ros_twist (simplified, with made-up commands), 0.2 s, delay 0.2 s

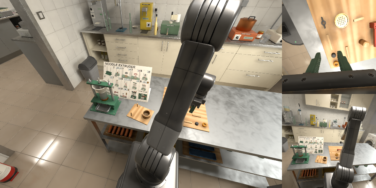R 433 -197 172, 0 1 -100, 97 -24 0, 42. Base. Head 13 45. Camera -89 18 762, 69 16 -71, 23 -97 0

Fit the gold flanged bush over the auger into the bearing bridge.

twist: {linear: {x: -0.007, y: -0.220, z: -0.092}, angular: {x: 0.01, y: -0.01, z: -0.07}}
gripper: {position: 0.042}
cmd_vel: {linear: {x: 0.000, y: 0.000}, angular: {z: 0.00}}
head: {pan: 0.00, tilt: 0.00}
